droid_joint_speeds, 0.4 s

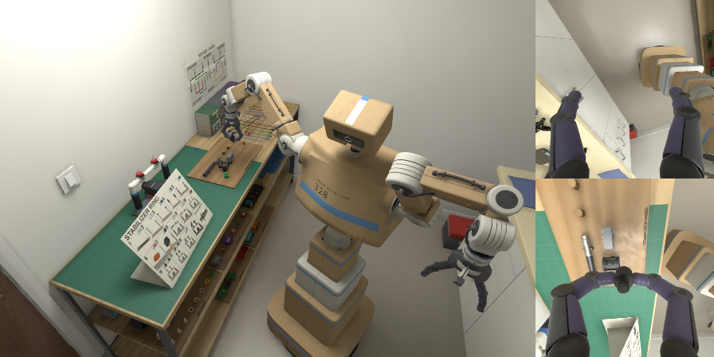R joints 11 133 -97 84 -8 48 -30, -25 -733 201, 0 0 -100, -32 95 0, 19, tips 0 -19 130, 0 16 130. L joints 143 -13 81 114 84 54 -109, 222 454 384, 0 0 -100, 0 -100 0, 126, tips 0 75 146, 0 -74 147. Torso joints 525. Base. Camera 904 407 1164, -55 -52 -65, -69 72 1

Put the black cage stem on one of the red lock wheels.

[-0.21, 0.21, -0.08, -0.10, 0.38, 0.35, -0.90, 0.97, 0.000, 0.000, 0.000, 0.000, 0.000, 0.000, 0.00, 0.00, 0.00, 0.00, 0.00, 0.00, 0.00, 0.00, 0.000, 0.000, 0.000, 0.000, 0.000, 0.000, 0.000, 0.000, 0.000, 0.000]
